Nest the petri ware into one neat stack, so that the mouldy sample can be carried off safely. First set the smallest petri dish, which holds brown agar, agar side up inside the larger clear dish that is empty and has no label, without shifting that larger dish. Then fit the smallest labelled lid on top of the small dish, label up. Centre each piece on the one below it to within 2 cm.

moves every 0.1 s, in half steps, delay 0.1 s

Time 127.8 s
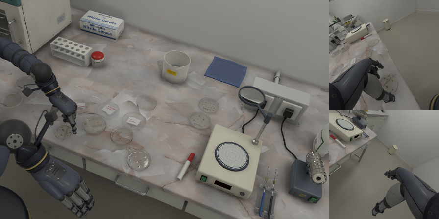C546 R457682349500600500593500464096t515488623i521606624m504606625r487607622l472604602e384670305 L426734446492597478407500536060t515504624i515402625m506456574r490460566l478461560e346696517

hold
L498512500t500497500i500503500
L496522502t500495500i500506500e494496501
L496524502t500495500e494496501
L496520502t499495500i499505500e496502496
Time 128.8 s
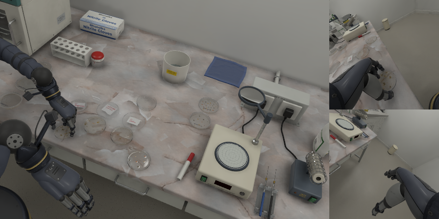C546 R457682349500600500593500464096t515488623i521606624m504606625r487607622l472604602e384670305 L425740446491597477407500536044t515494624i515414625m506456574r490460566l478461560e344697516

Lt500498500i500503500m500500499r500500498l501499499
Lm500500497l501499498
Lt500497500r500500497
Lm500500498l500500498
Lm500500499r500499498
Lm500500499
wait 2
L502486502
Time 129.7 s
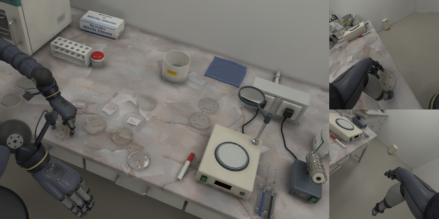C546 R457682349500600500593500464096t515488623i521606624m504606625r487607622l472604602e384670305 L425740446491597477407500536043t515494624i515415625m506456571r490459562l479461557e344697516

L509474505498498500500
L524466516496494500500
L541462528496490500500
L560466540494486501500
L575470549490482501500
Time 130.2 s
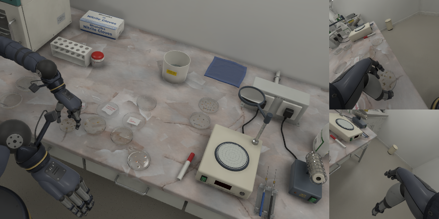C546 R457682349500600500593500464096t515488623i521606624m504606625r487607622l472604602e384670305 L432732451493596474405501531043t515494624i515415625m506456571r490459562l479461557e347696517

L582478554488480501500
L584484556490478499500
L584490556490478499500e541482504
L584492556490478499500e543478504
L584496556490478499500e544478502
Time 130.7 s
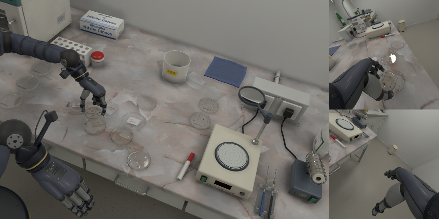C546 R457682349500600500593500464096t515488623i521606624m504606625r487607622l472604602e384670305 L453727464497593464401502514043t515494624i515415625m506456571r490459562l479461557e357693517

L584498556490478499500e546476499
L582500554488478499500e550468499
L581502552490478499500
L573504549492482499500
L564504542492484499500
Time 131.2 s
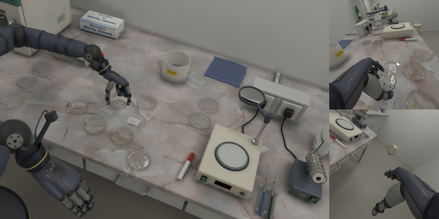C546 R457682349500600500593500464096t515488623i521606624m504606625r487607622l472604602e384670305 L478727480506589454400502492043t515494624i515415625m506456571r490459562l479461557e371684517

L558506537492484499500
L548504536494486499500
L541502532496488498500
L539506526496490500500e526556475
L541508526496490500500e529564469
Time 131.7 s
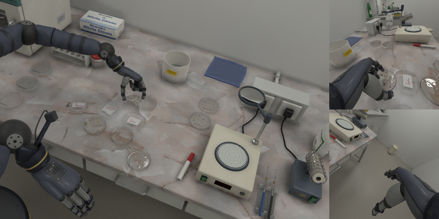C546 R457682349500600500593500464096t515488623i521606624m504606625r487607622l472604602e384670305 L492728489512585449402502479043t515494624i515415625m506456571r490459562l479461557e382678515

L547510530494488501500e538560460
L551510531494486499500
L543514524496488498500
L528512517498492500500
L513508509498496500500
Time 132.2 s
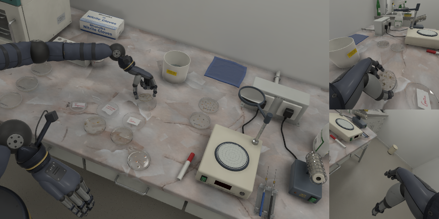C546 R458682349500600500593500464096t515488623i521606624m504606625r487607622l472604602e384670305 L504731497517583447405500469043t515494624i515415625m506456571r490459562l479461557e393692505

hold
hold
hold
hold
L500508502
L498516502
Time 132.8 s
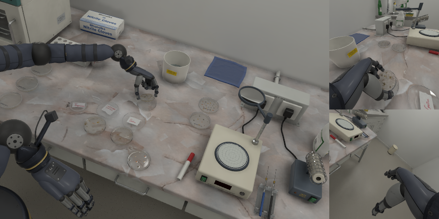C546 R457682349500600500593500464096t515488623i521606624m504606625r487607622l472604602e384670305 L505732497518582446405500468043t515494624i515415625m506456571r490459562l479461557e395693503

L498516500
L498514500
L500510500
L500506500
hold
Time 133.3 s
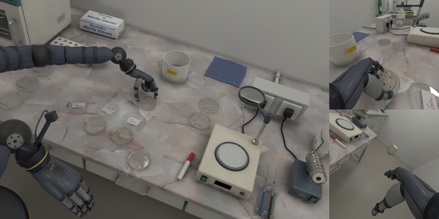C546 R457682349500600500593500464096t515488623i521606624m504606625r487607622l472604602e384670305 L505736498518582446405500468043t515494624i515415625m506456571r490459562l479461557e395695502

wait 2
L500498500t500499500i501502500
L500496500t500499500i500501500
Lt500502500i500498500
Lt500503500i500497500
Lt500504500i500496500
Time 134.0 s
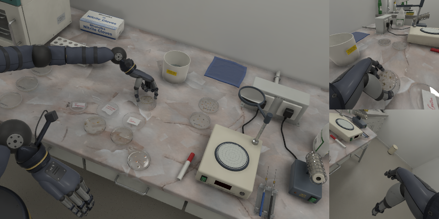C546 R457682349500600500593500464096t515488623i521606624m504606625r487607622l472604602e384670305 L505736498518582446405500468044t515494624i515415625m506456571r490459562l479461557e395695502

Lt500508500i500491500m500500501r500500501l500500501
L500498500t500508500i500490500m500500502r500500502l500500502
L498494500m500500503
L494486499502500500500r500500502
L483476496504498502500l500500501
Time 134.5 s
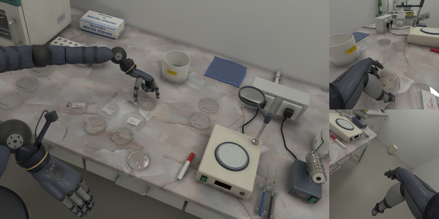C546 R457682349500600500593500464096t515488623i521606624m504606625r487607622l472604602e384670305 L505736498518582446405500468059t515504624i515403625m506456572r490459564l479461558e395694502

L465472493506498501500m500500501r500501501
L449474493508498503500
L451482491506498503500e452434547
L461490490504500504500e467432533
L467496487504502504500e476444522
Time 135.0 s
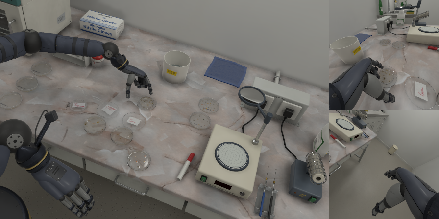C546 R457682349500600500593500464096t515488623i521606624m504606625r487607622l472604602e384670305 L497730497518585451406500466061t515505624i515402625m506456574r490460566l478461559e384683513

L468498483504502502500e473500513
L467496489504500502500e466544505
L460496498504498504500e460548504
L439494490509498505500e446548505
L414496482515496507500e426554505
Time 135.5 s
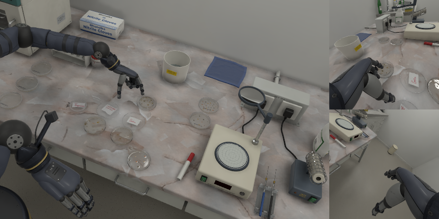C546 R457682349500600500593500464096t515488623i521606624m504606625r487607622l472604602e384670305 L486728494516588455406500466061t515505624i515402625m506456574r490460566l478461559e376684516

L402496479517496506500
R498498498 L400498480517496506500
L402502479515498507500
L401506478515498507500
L401510476515498507500
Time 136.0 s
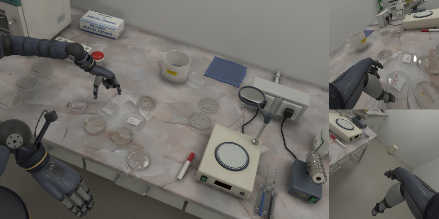C546 R457682349500600500593500464096t515488623i521606624m504606625r487607622l472604602e384670305 L463728490513594468407500462061t515505624i515402625m506456574r490460566l478461559e355697516

L405514475515498509500e431514491
L415516478513498507500e439506492
L430518481511500505500
L450520487507500505500
L471518493504500504500e477516486
